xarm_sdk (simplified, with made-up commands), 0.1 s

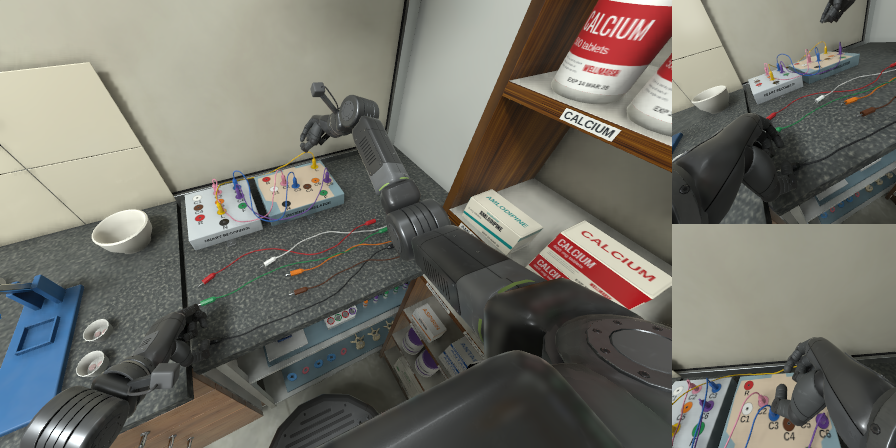R 723 -183 174, 18 66 -73, 97 -26 0, 10, tips 17 29 107, 18 64 108, 7 43 74, -10 40 66, -22 39 59. L 333 145 33, 15 -42 -89, -98 4 -18, 11, tips 18 -29 106, 17 -65 108, 6 -44 74, -9 -39 64, -21 -39 58. Base. Camera 65 -29 572, 62 -25 -74, -37 -93 0
right.set_servo_cartesian([723.1, -182.5, 173.8, -179.8, -42.9, 74.8])
right.set_gripper_position(86)
right.move_thumb(17.4, 29.2, 106.5)
right.move_index(17.6, 64.4, 107.5)
right.move_middle(6.6, 43.3, 73.7)
right.move_ring(-9.7, 40.0, 66.0)
right.move_little(-21.5, 39.3, 59.5)
left.set_servo_cartesian([332.8, 144.7, 33.4, -168.6, -24.1, -97.3])
left.set_gripper_position(95)
left.move_thumb(17.7, -28.6, 106.3)
left.move_index(17.4, -65.4, 108.2)
left.move_middle(5.9, -43.5, 73.6)
left.move_ring(-9.5, -39.4, 63.8)
left.move_little(-20.9, -39.0, 57.8)
base.move(0.0, 0.0, 0.0)

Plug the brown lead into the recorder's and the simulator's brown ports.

right.set_servo_cartesian([723.4, -182.4, 173.6, -179.8, -43.0, 74.8])
right.set_gripper_position(87)
right.move_thumb(17.3, 29.7, 106.5)
right.move_index(17.6, 64.2, 107.5)
right.move_middle(6.6, 43.6, 73.5)
right.move_ring(-9.9, 40.1, 65.4)
right.move_little(-21.3, 39.5, 59.4)
left.set_servo_cartesian([335.7, 140.7, 36.0, -163.9, -14.9, -97.8])
left.set_gripper_position(96)
left.move_thumb(17.7, -28.0, 106.3)
left.move_index(17.4, -65.1, 108.1)
left.move_middle(5.7, -43.7, 74.0)
left.move_ring(-9.5, -39.1, 64.3)
left.move_little(-20.6, -38.9, 59.0)
